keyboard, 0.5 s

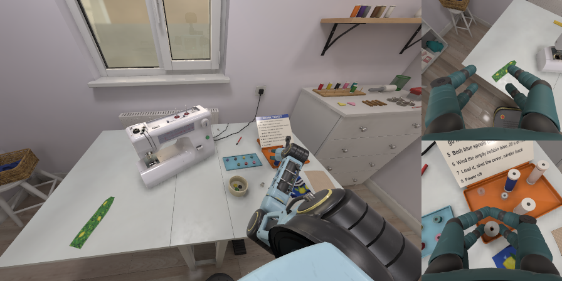R 372 562 531, 17 75 64, 97 0 -25, 0, tips 19 -7 126, 19 2 124, -19 17 130, -19 -17 130. L -478 294 98, -41 77 50, 77 0 63, 51, tips 19 34 131, 19 -33 131, -19 -33 131, -19 33 131. Base. Head -34 40. Camera 1374, 0 65 76, 100 0 0

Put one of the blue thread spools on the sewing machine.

R> a7 r77 w2 q1 z17 thumb 0 -29 15 index 0 39 25 middle 0 38 31 ring 0 -38 31 L> x1
